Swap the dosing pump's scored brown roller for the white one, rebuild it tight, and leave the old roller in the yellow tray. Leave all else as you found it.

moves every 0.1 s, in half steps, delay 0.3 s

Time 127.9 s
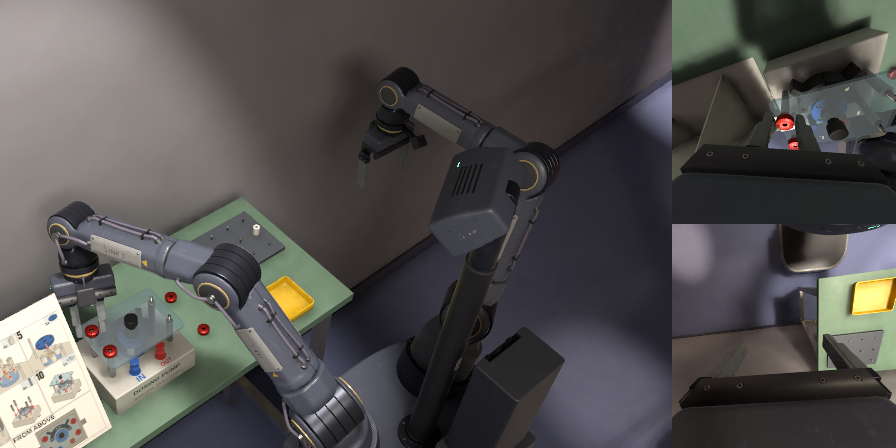C545 R563810602500600500427500432110e627757556 L425838499512595471593500538033e490772485

L503498497500614500500
L504498499501618502500
L502498499501614502500
L502498499500616500500
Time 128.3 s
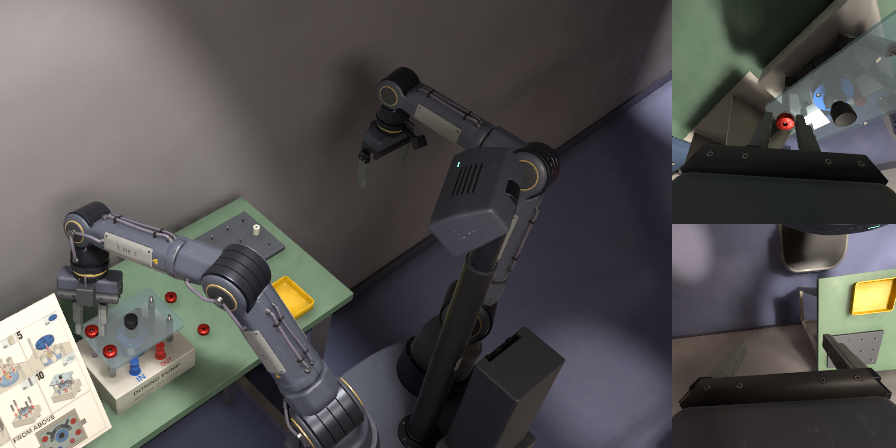C545 R563810602500600500427500432110e627757556 L425838499493595470597499476033e496766478

L501498497500614500500
L500498500500614500500
L502498499500610500500
L502498499500608500500
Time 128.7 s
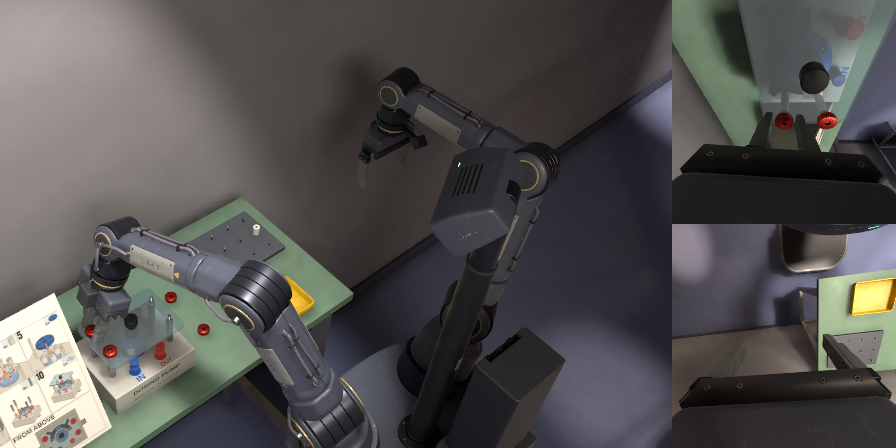C545 R563810602500600500427500432110e627757556 L425838499472595486544500410033e504761464

L501498497500604500500
L501498497500600500468e491508467
L500498500500572500500
L501498497500532500500
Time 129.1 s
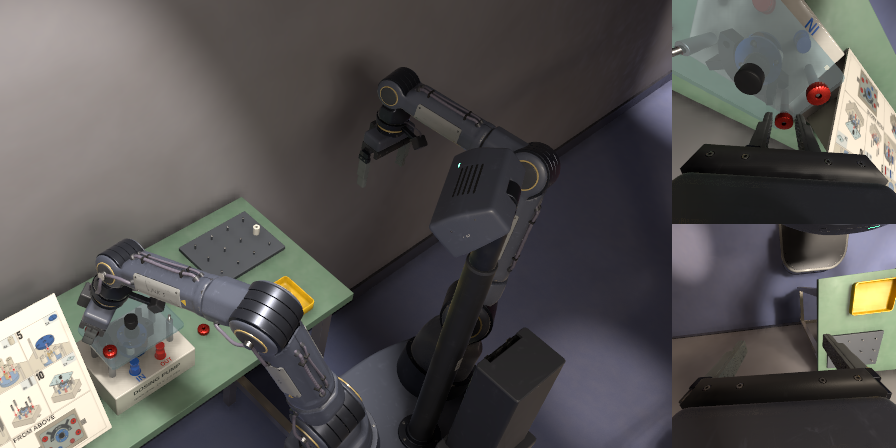C545 R563810602500600500427500432110e626757556 L425838499471595511465500406033e507760455

hold
L501498497500498500500
L501498497500468500500
L501498497500428500500e506494519
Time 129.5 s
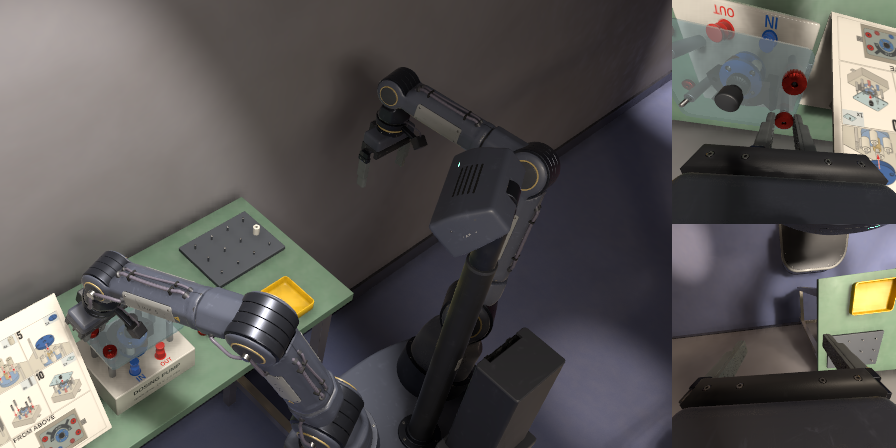C545 R563810602500600500427500432110e626757556 L425838499476595520436500423025e506761451

L501500497500406500500
L501500497500400500500
L501500497500398500500
L501500497499394498500
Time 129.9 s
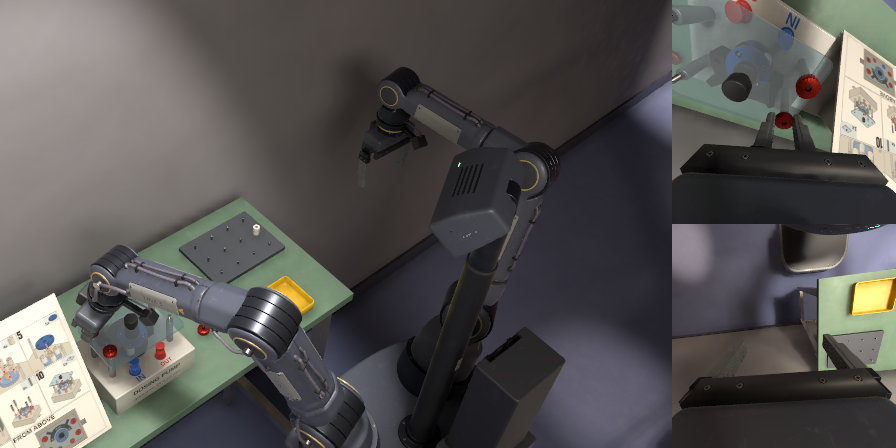C545 R563810602500600500427500432110e627757556 L425838499470595507476500403025e507760455

L502500499499386498500
L502500499500386500500
L502500499500384500500
L500500500500386500500
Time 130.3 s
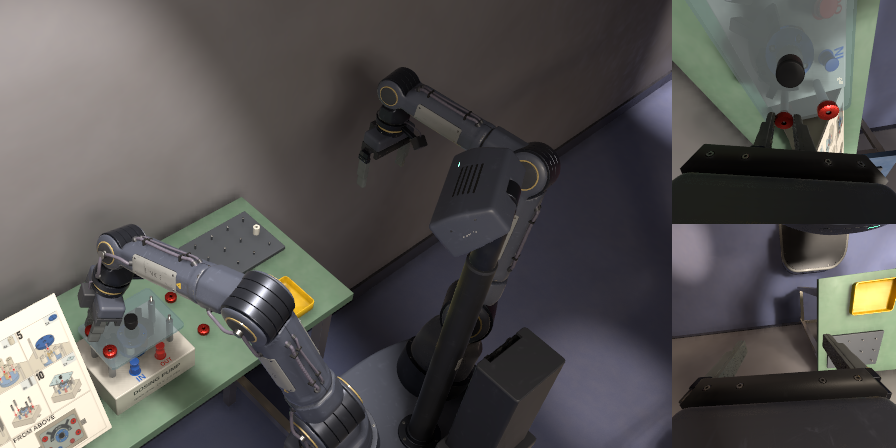C545 R563810602500600500427500432110e627757556 L425838499475595483555499416025e502762465

L500500500500384500500
L500500500500384500500
L498500501500396500500
L498500501500440500500
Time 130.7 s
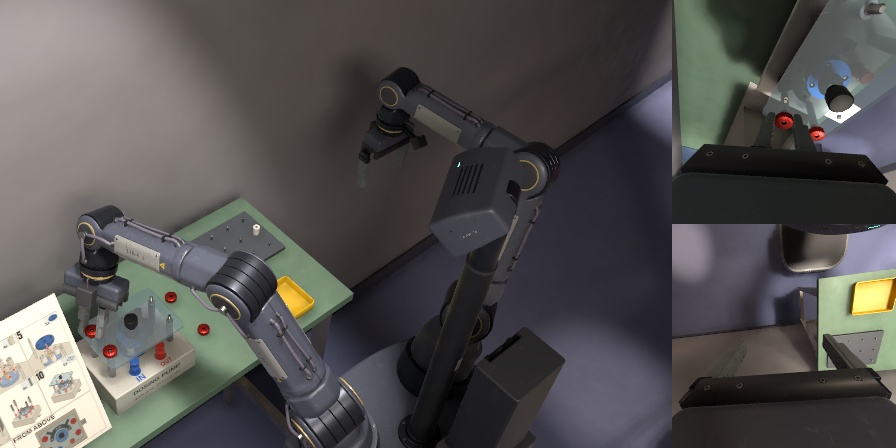C545 R563810602500600500427500432110e627757556 L425838499497595469599499489025e494768478

L498500501501480502500
hold
hold
L498500501501502502510
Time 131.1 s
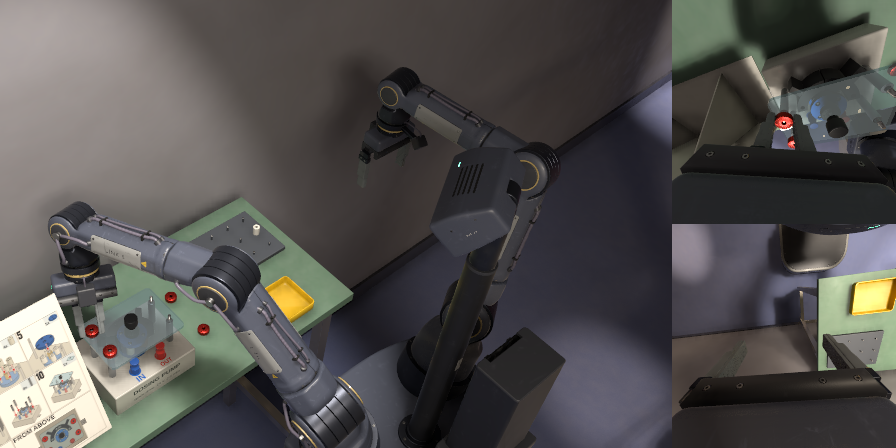C545 R563810602500600500427500432110e627757556 L426838499512595471593499538025e489772483

L498500501501502502507
hold
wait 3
L502498499500510500500
L502498499500552500500
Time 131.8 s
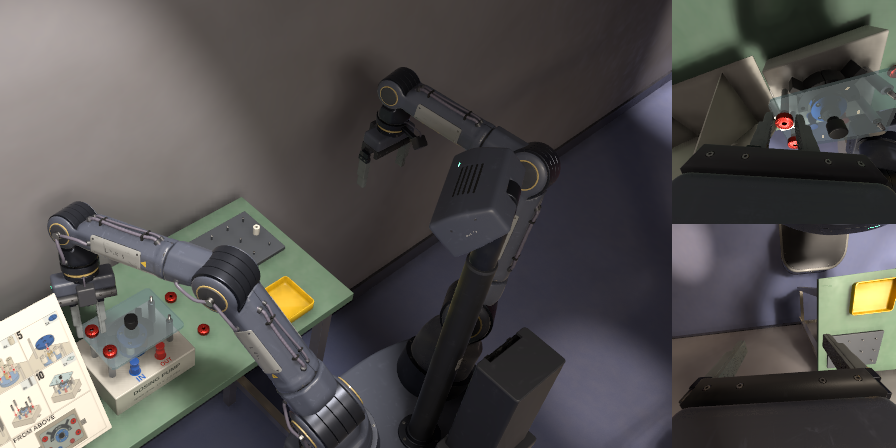C545 R563810602500600500427500432110e627757556 L425838499512595471593500537032e489772483

L502498499503596501500
L504498499503612501500
L504498499500616500500
L502498499500618500500
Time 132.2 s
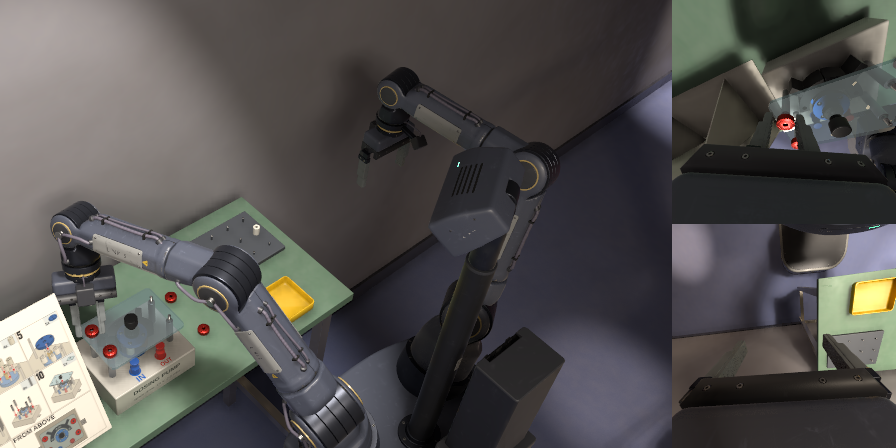C545 R563810602500600500427500432110e627757556 L425838499504595469599500511032e493769480

L500498500500616500500
L501498497500616500500
L501498497500612500500
L502498499500610500500
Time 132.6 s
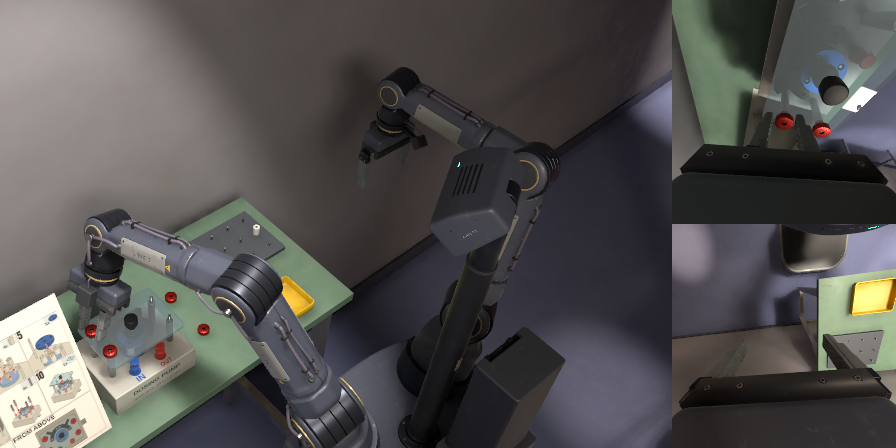C545 R563810602500600500427500432110e627757556 L425838499479595478571500430032e501762467

L502498499500606500500
L502498499502602499500
L500498500502600499500e496506470
L500496500501574502468
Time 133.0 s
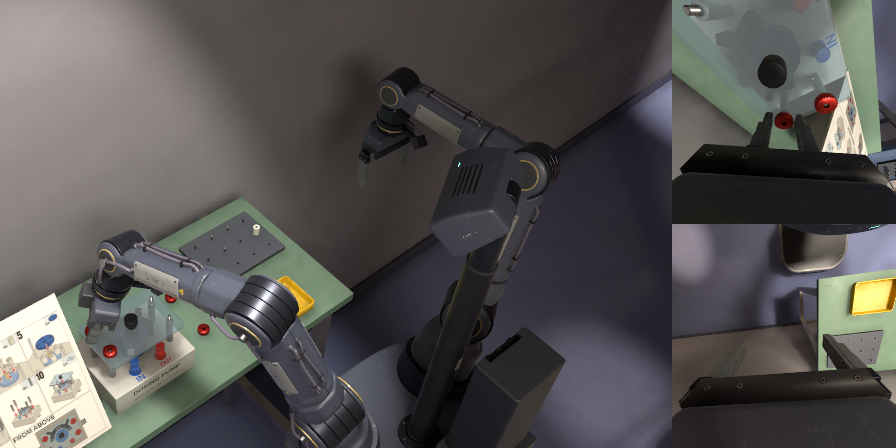C545 R563810602500600500427500432110e626757556 L425838499469595501495499400032e507760456

L501498497501536502500
hold
hold
hold
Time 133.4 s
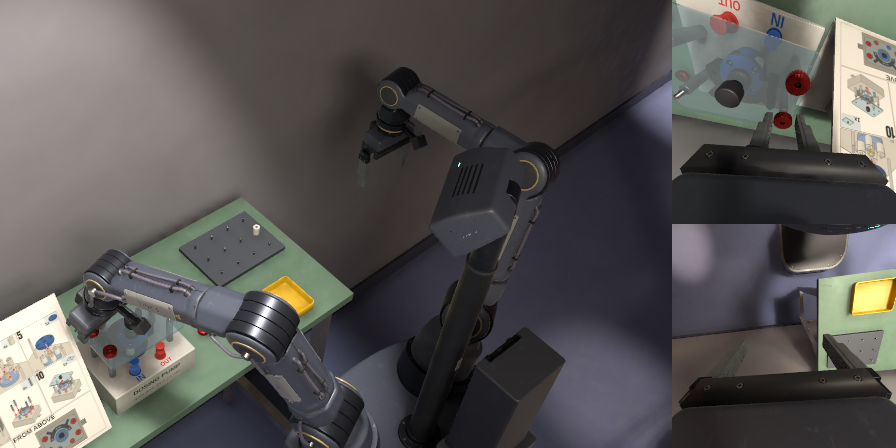C545 R563810602500600500427500432110e626757556 L425838499476595519438500422032e506761451

hold
L501498497498476501500
L501498497497436499500e506494519
L501498497499408498500
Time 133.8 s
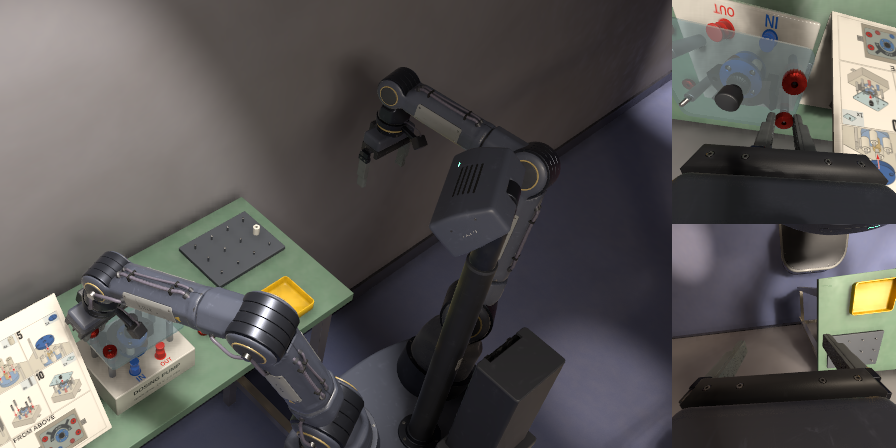C545 R563810602500600500427500432110e627757556 L425838499476595520437500423025e506761451

L501498497500400500500
L501500497500394500500
L501500497500390500500
L502500499500388500500
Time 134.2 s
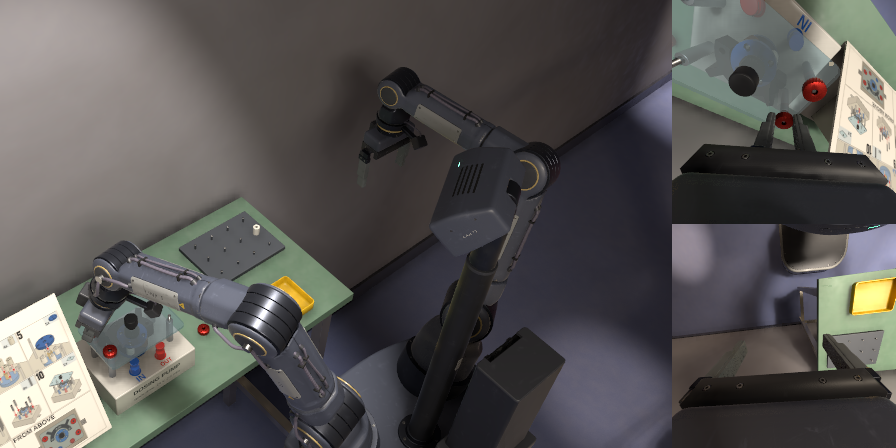C545 R563810602500600500427500432110e627757556 L425838499470595505482500402025e507760455

L502500499500386500500
L502500499500384500500
L500500500500382500500
L500500500500386500500
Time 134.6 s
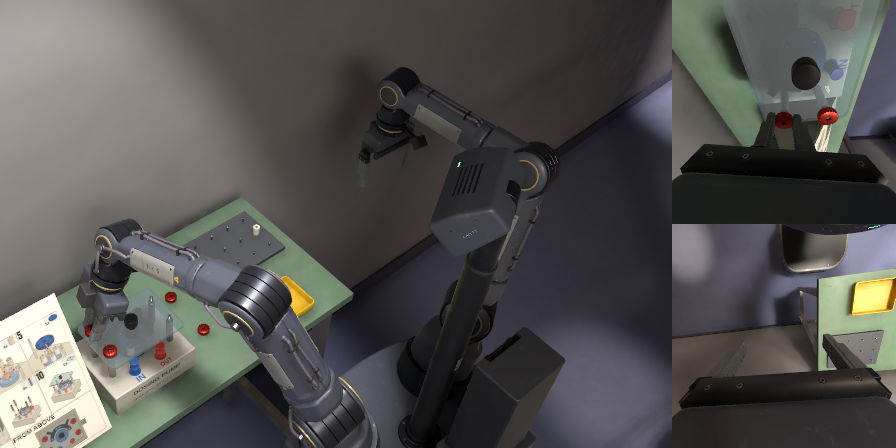C545 R563810602500600500427500432110e627757556 L425838499478595479569500428025e501763468

L500498500500386500500
L498498501500394500500
L498498501500434500500
L498498501501478502500
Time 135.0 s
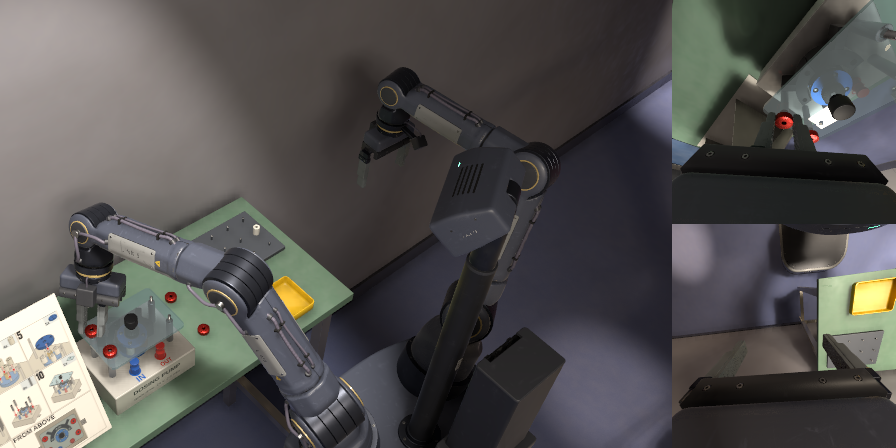C545 R563810602500600500427500432110e627757556 L426838499503595469600499509025e492769481

hold
hold
L498500501501502502510
L498500501501502502508
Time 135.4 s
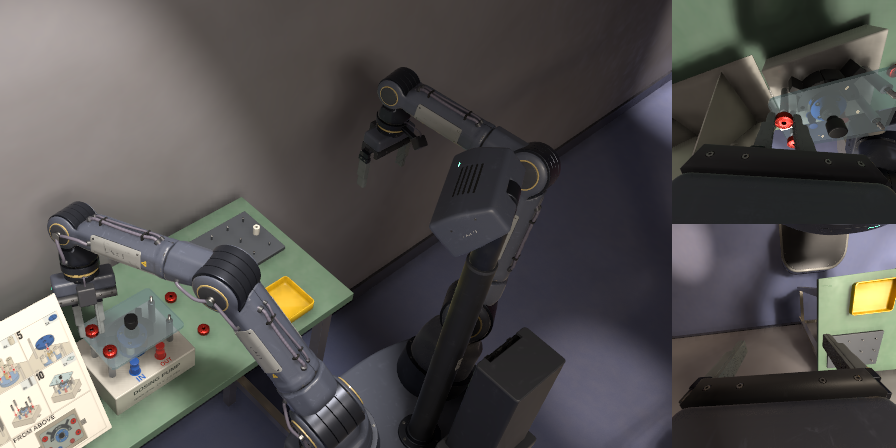C545 R563810602500600500427500432110e627757556 L426838499512595471593499538025e489772484

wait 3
L500498500
L502498499501508502500
L502498499500548500500
L502498499502592499500
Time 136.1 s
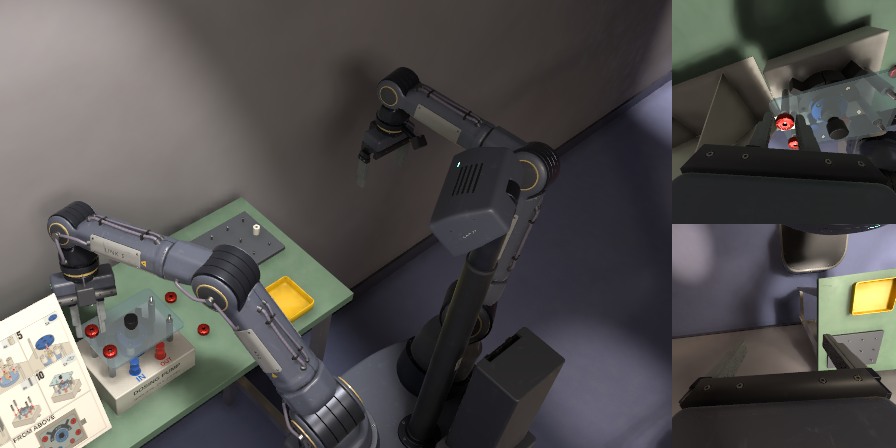C545 R563810602500600500427500432110e627757556 L425838499512595471593500537033e489772484

L504498499502612499500
L504498499501616502500
L502498499501614502500
L500498500500618500500
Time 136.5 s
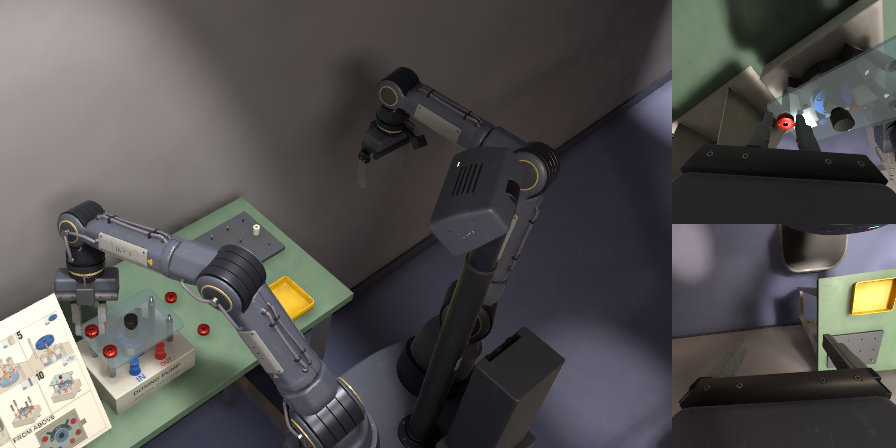C545 R563810602500600500427500432110e627757556 L425838499498595469600500491033e495767478

L501498497500614500500
L502498499500612500500
L502498499500610500500
L502498499500606500500
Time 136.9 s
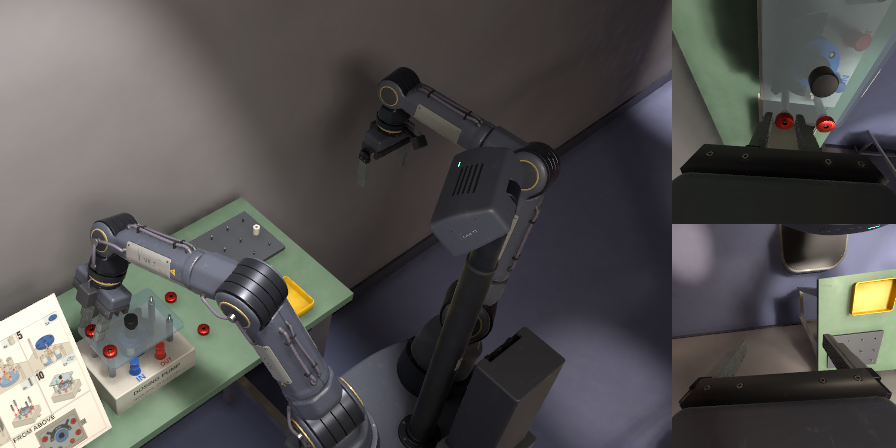C545 R563810602500600500427500432110e627757556 L425838499474595483556500417033e503761464

L501498497500604500500
L501498497500604500500e496506470
L500496500500578500468
L501498497500536500500
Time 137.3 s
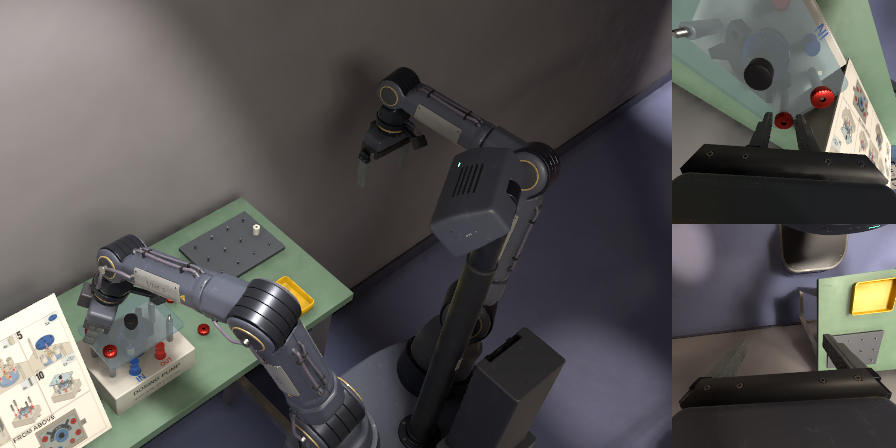C545 R563810602500600500427500432110e626757556 L425838499470595507477500403033e507760454

L503498501
L501498497
hold
hold
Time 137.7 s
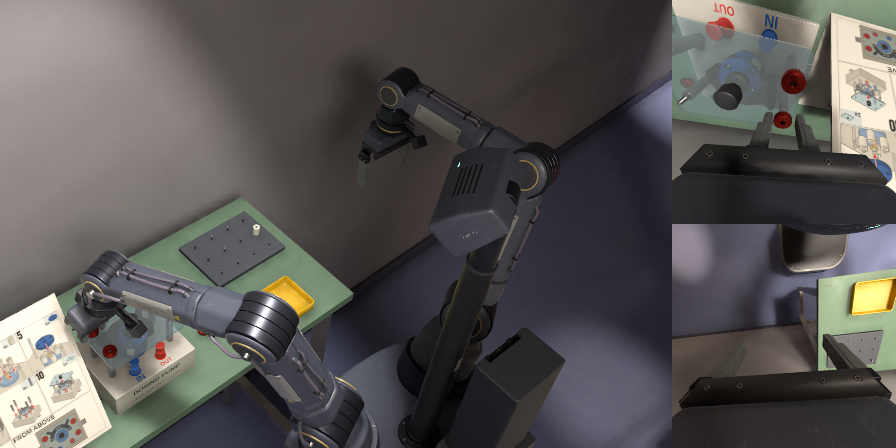C545 R563810602500600500427500432110e626757556 L425838499476595519437500423025e506761452

L501498497500476500500
L501500497500436500500e508494516
L501500497500408500500
L501500497500400500500
L501500497500396500500
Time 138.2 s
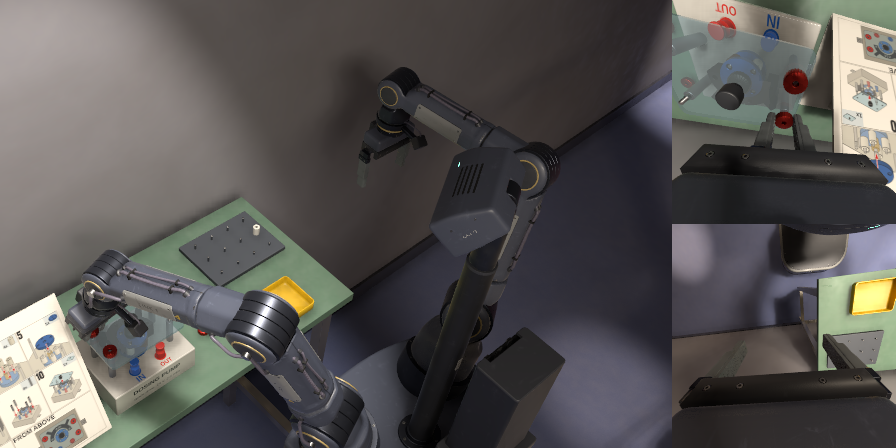C545 R563810602500600500427500432110e627757556 L425838499474595516448500414025e507760453

L501500497500392500500e481506555
L501500497500386500500
L502500499500384500500
L502500499500382500500
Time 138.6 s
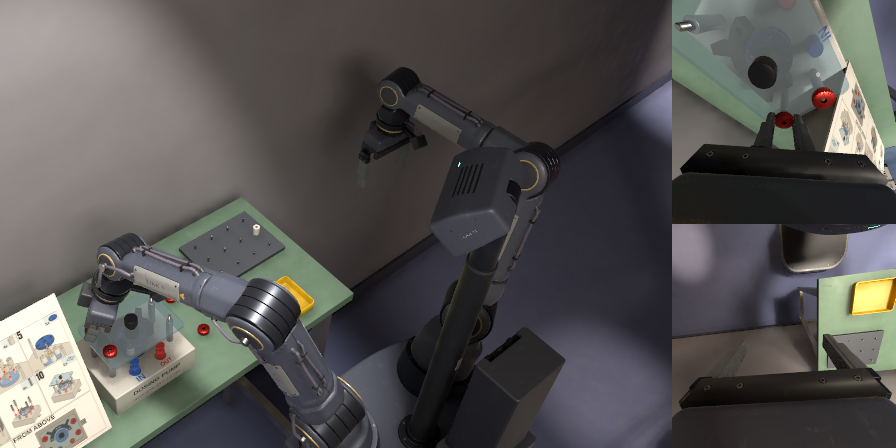C545 R563810602500600500427500432110e627757556 L425837499470595493522500402025e504761462

L502500499500382500500
L500500500500384500500
L500500500500386500500
L498500501500392500500
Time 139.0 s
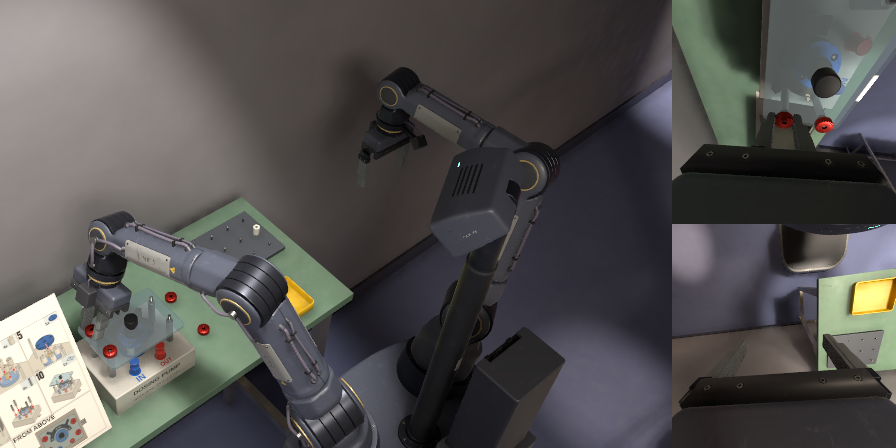C545 R563810602500600500427500432110e627757556 L425837499487595472590500456025e498765476

L498500501500432500500
hold
L498500501501498502500
hold
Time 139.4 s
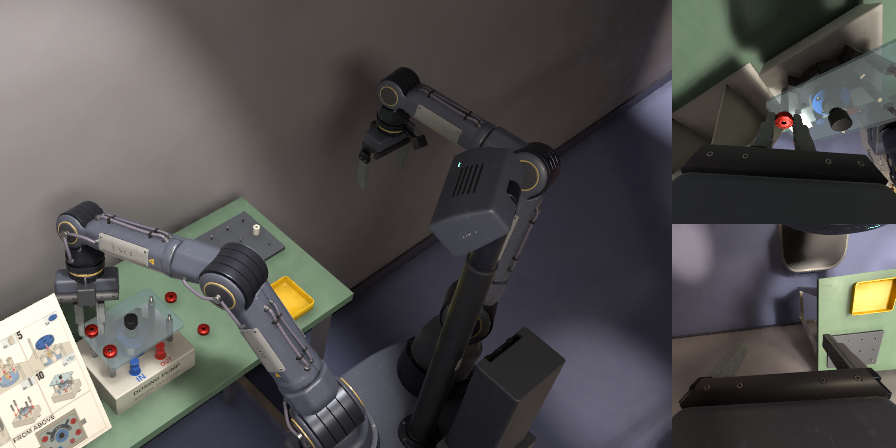C545 R563810602500600500427500432110e627757556 L426837499509595470596499528025e491771484

hold
L498500501501500502510
L498500501501500502508
hold
hold
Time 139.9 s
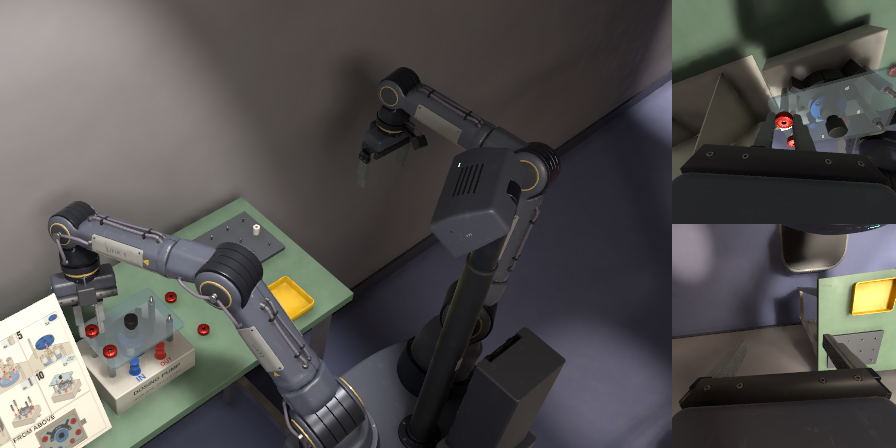C545 R563810602500600500427500432110e627757556 L426837499512595471593500538025e490772485

hold
hold
L502498499500510500500
L502498499502550499500
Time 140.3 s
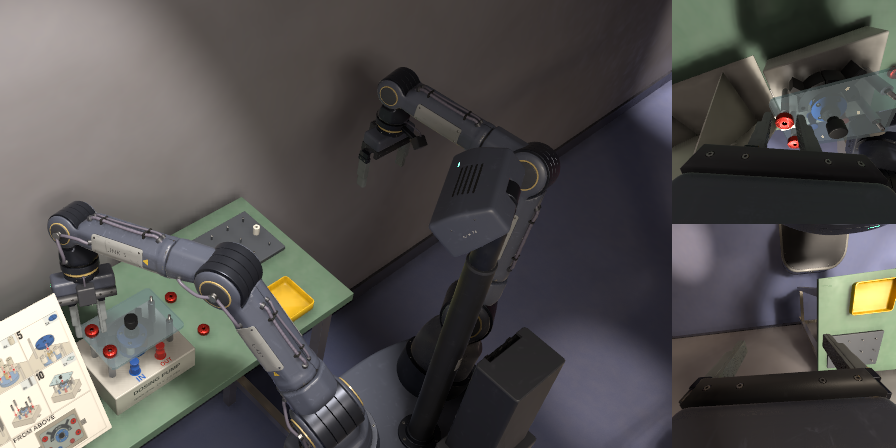C545 R563810602500600500427500432110e627757556 L425838499512595471593500538033e490772485

L502498499502592499500
L502498499501612502500
L502498499501618502500
L502498499500618500500
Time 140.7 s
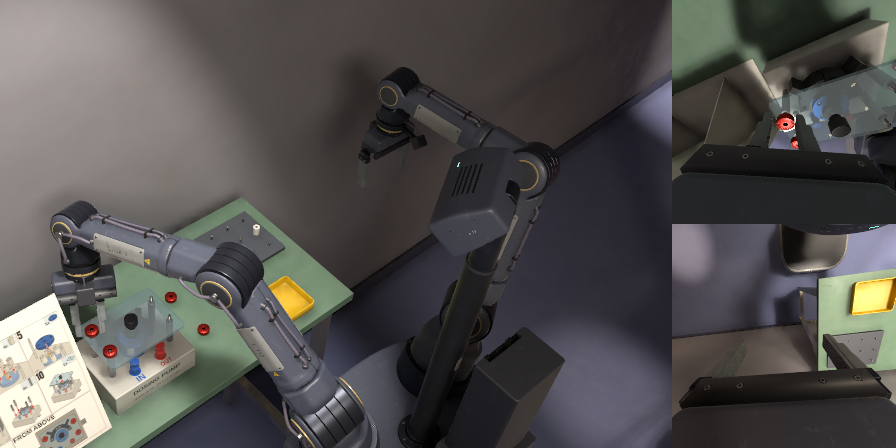C545 R563810602500600500427500432110e627757556 L425838499505595470599500514033e494769482

L502498499500614500500
L501498497500616500500
L501498497500616500500
L502498499500612500500
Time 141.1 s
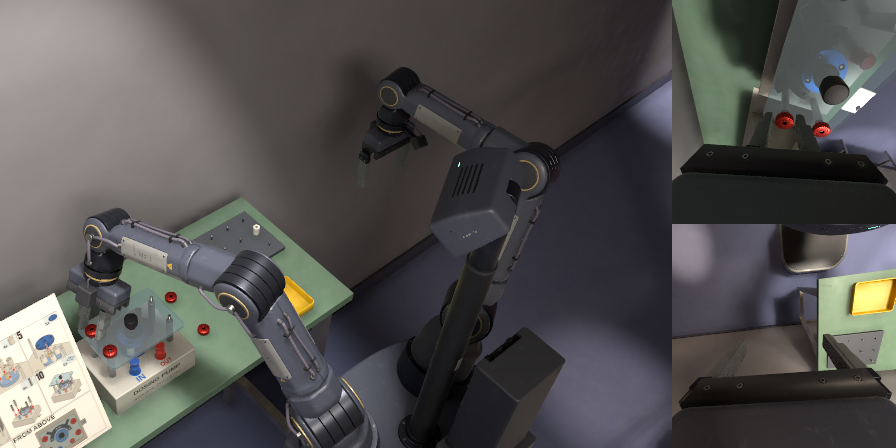C545 R563810602500600500427500432110e627757556 L425838499479595477574500432033e502762469

L502498499500606500500
L502498499500602500500
L502498499500602500500e495506466
L502498499501578502468
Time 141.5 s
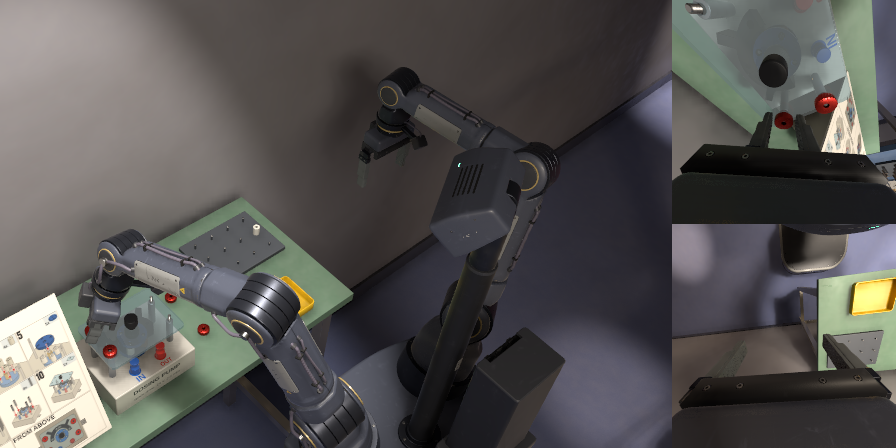C545 R563810602500600500427500432110e626757556 L425838499469595501497500400033e507760457

L501498496501540502500
hold
L502498499
hold
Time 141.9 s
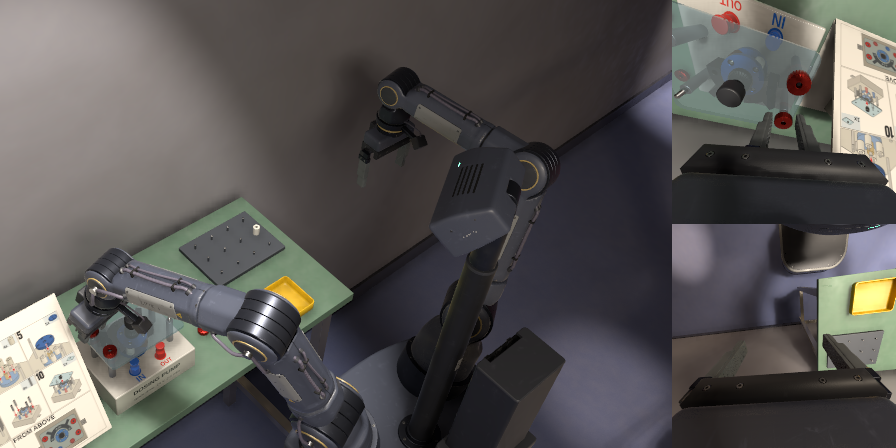C545 R563810602500600500427500432110e626757556 L425838499475595519438500422033e506761452

hold
L499498498500476500500
L499498498499436498500
L501498497499408498500e502496525
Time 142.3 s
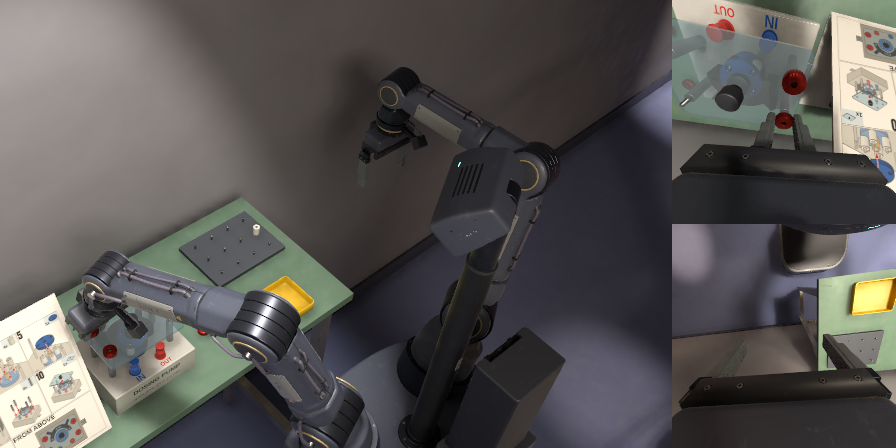C545 R563810602500600500427500432110e627757556 L425838499476595520437500423025e506761452

L501498497500398500500
L501500497500394500500
L501500497500388500500
L501500497500386500500
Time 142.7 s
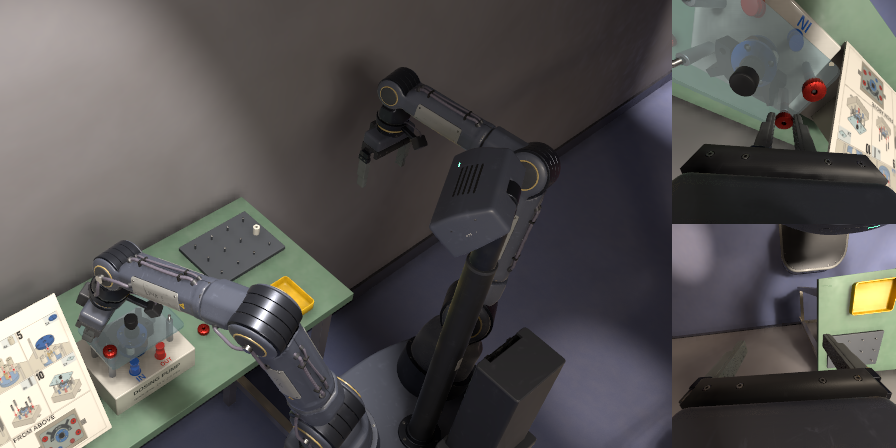C545 R563810602500600500427500432110e626757556 L425837499470595502492500400025e506760456

L499500498500384500500
L499500498500384500500
L499500498498386501500
L499500498498384501500
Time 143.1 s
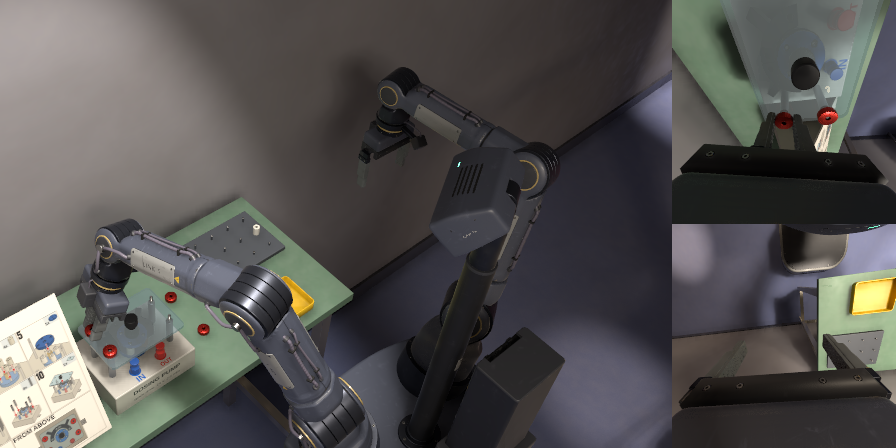C545 R563810602500600500427500432110e627757556 L425837499479595479570500429025e501763468

L499500498500386500500
L500500500500392500500
L498500501498434501500
L498500501501476502500
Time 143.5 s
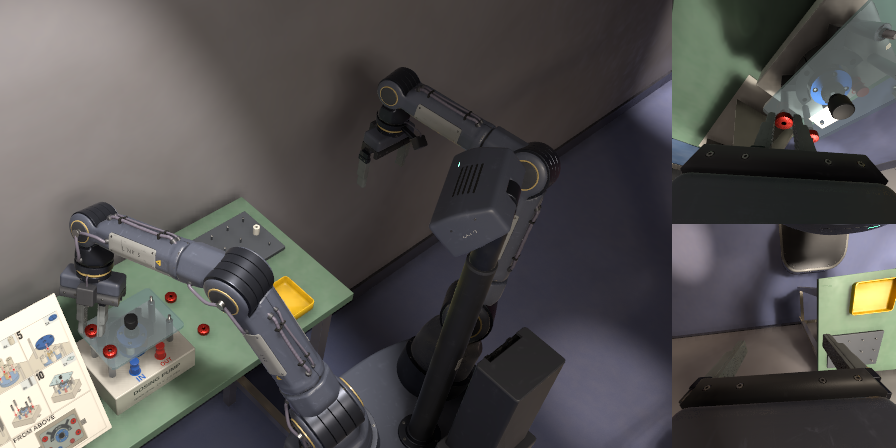C545 R563810602500600500427500432110e627757556 L426837499503595469600499509025e492769481

hold
hold
L498500501501502502510
L498500501501502502507
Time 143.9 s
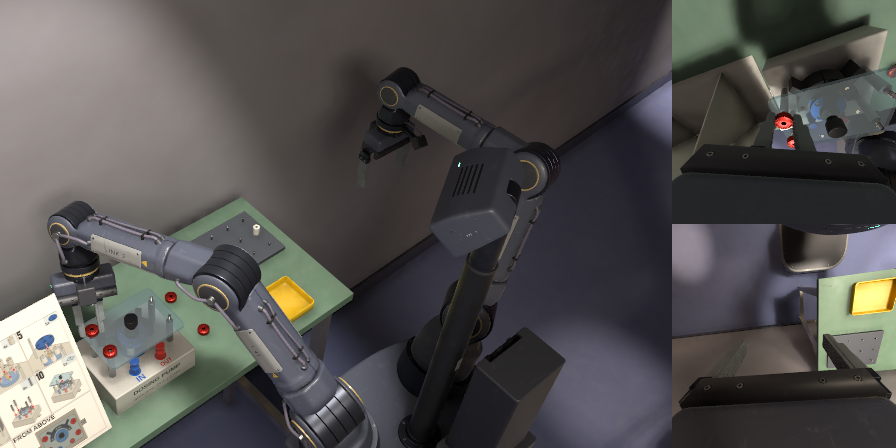C545 R563810602500600500427500432110e627757556 L426837499512595471593499538025e489772484

hold
hold
L501498497500508500500
L503498497500548500500
L501498497503592501500
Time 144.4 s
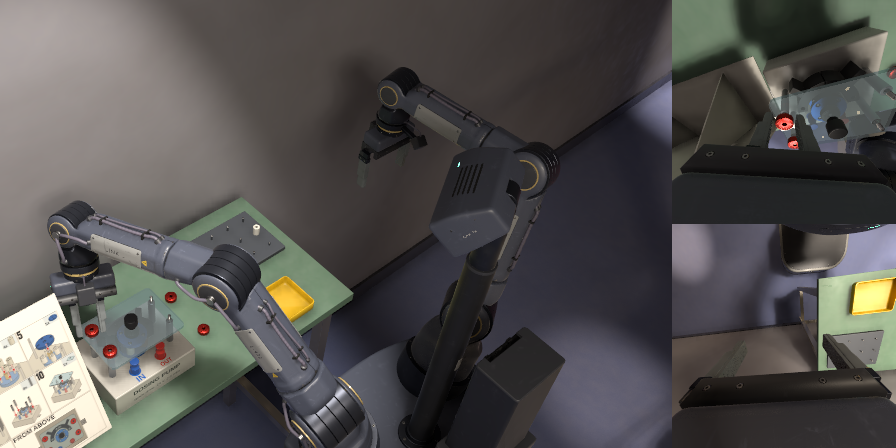C545 R563810602500600500427500432110e627757556 L425838499512595471593500537032e489772484

L502498499503614501500
L502498499500618500500
L502498499500616500500
L502498499500614500500
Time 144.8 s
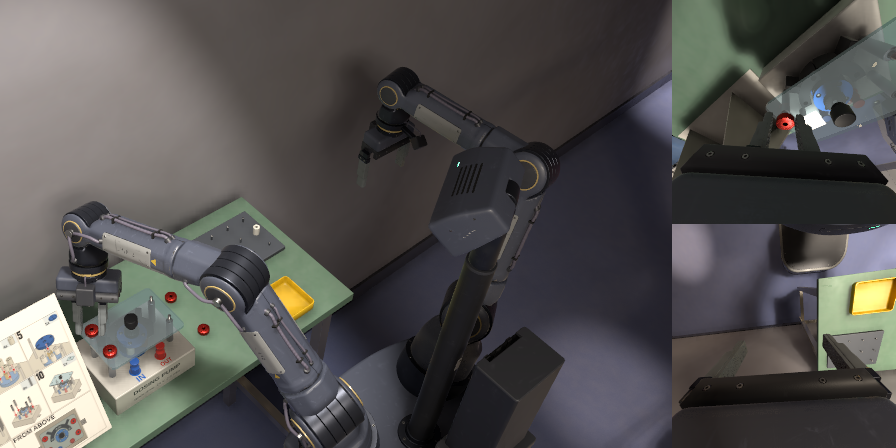C545 R563810602500600500427500432110e627757556 L425838499494595470598500481032e495767478

L502498499500614500500
L502498499500614500500
L501498497501612502500
L501498497501608502500
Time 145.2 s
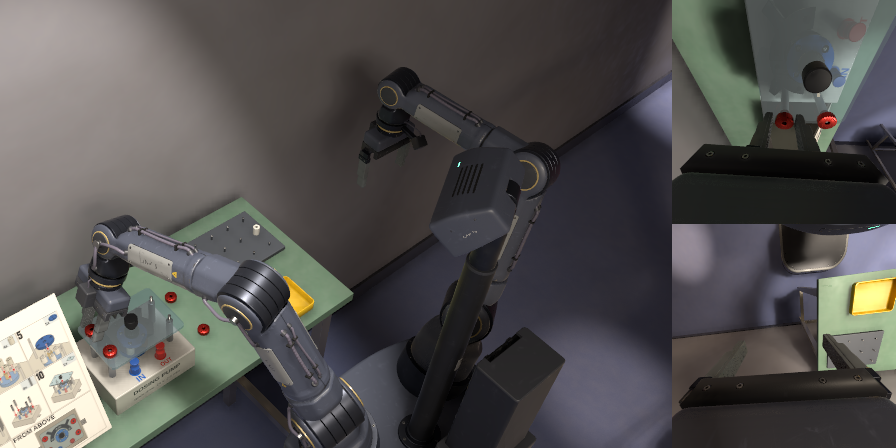C545 R563810602500600500427500432110e627757556 L425838499473595485548499412032e503761464

L502496499500604500500
L503498501500600500500e494506470
L500498500500578500468
L501498496500536500500
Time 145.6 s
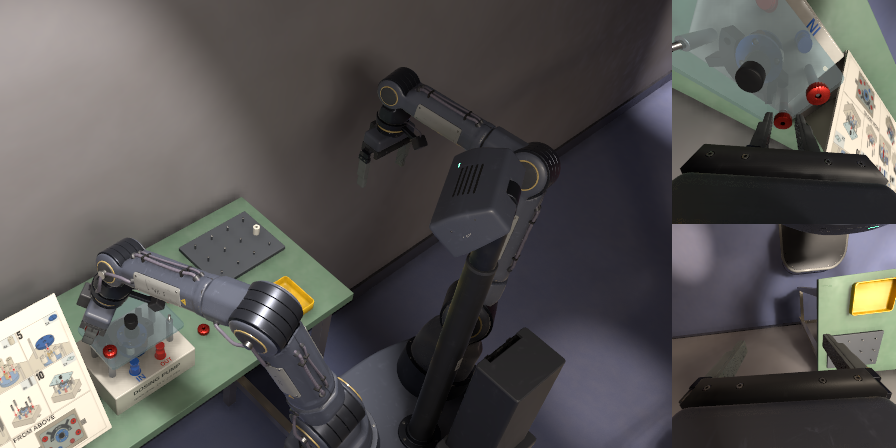C545 R563810602500600500427500432110e626757556 L425837499471595509468500405032e507760454

L503498501500510500500
hold
hold
hold
